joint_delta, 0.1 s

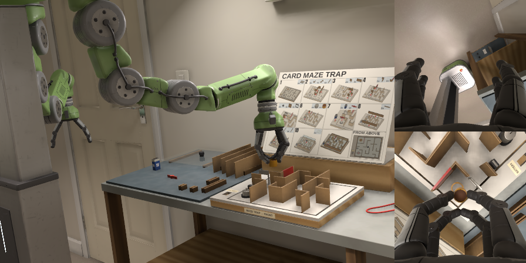R joints 18 13 48 38 124 131 -23, 533 -387 96, -13 -12 -98, -71 70 1, 20, tips 18 -17 147, 18 19 147, -18 6 143, -18 -5 143. L joints 46 -25 72 65 121 147 -139, 341 466 137, 0 0 -100, 83 -55 0, 126, tips 18 74 147, 18 -74 147, -18 -74 147, -18 74 147. Torso joints 781. Base. Camera -624 -1189 462, 71 68 -18, 68 -73 -10

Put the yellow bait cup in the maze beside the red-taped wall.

R507520438509539434540485t500516493i500476490m500491496r500509496 L501500500500500500500500 B500500500
